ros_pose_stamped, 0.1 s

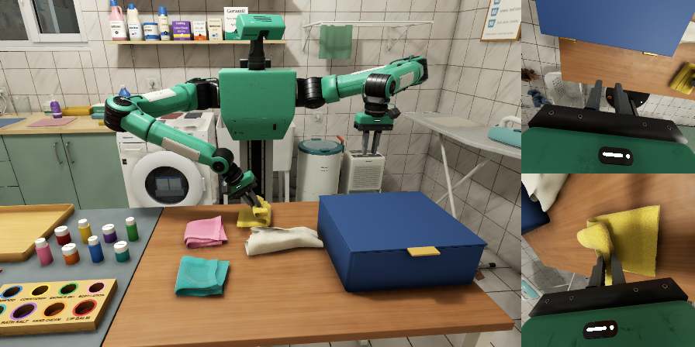R 479 -27 855, -1 54 -84, -10 -83 -54, 11. L 509 352 1065, -1 -1 -100, 1 -100 1, 22. Base. Camera 1455 -65 1391, -92 5 -39, 6 100 0
right_pose: {position: {x: 0.4786, y: -0.0268, z: 0.8552}, orientation: {x: -0.958, y: 0.048, z: 0.017, w: 0.283}}
right_gripper: {position: 0.0112}
left_pose: {position: {x: 0.5095, y: 0.3515, z: 1.0652}, orientation: {x: 1.000, y: 0.006, z: -0.004, w: 0.007}}
left_gripper: {position: 0.0219}
base: {forward: 0.0000, left: 0.0000, turn_left: 0.000}

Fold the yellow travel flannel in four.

right_pose: {position: {x: 0.4779, y: -0.0374, z: 0.8421}, orientation: {x: -0.951, y: 0.048, z: 0.019, w: 0.304}}
right_gripper: {position: 0.0080}
left_pose: {position: {x: 0.5095, y: 0.3514, z: 1.0654}, orientation: {x: 1.000, y: 0.006, z: -0.004, w: 0.007}}
base: {forward: 0.0001, left: -0.0002, turn_left: 0.000}
